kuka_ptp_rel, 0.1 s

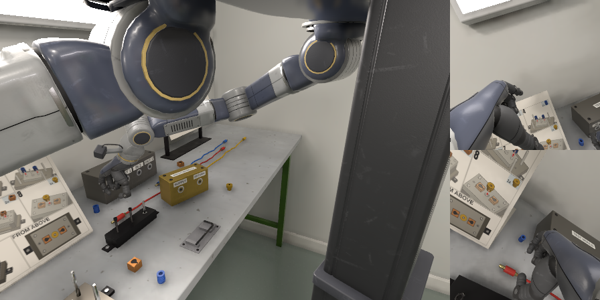R joints -2 63 -87 64 39 -58 62, 530 125 923, -11 8 -99, 96 28 -9, 26, tips 16 19 106, 17 75 108, 6 44 74, -10 40 66, -21 39 60. L joints 85 76 -82 117 49 -50 61, 521 301 1172, 41 -28 -87, -90 -30 -32, 72, tips 15 12 123, 15 -105 124, 6 -44 75, -10 -40 66, -22 -39 60. Torso joints 696. Base. Camera -163 352 1324, 66 -66 -36, -71 -71 0

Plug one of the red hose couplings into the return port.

R: PTP_REL {A1 -0.55, A2 -1.34, A3 -0.17, A4 -1.79, A5 -0.97, A6 1.71, A7 -0.03}
R: GRIP(18.3)
L: GRIP(55.0)
L: SET_thumb({thumb_x 0.0, thumb_y -4.1, thumb_z 0.2})
L: SET_index({index_x 0.0, index_y 4.6, index_z 0.2})
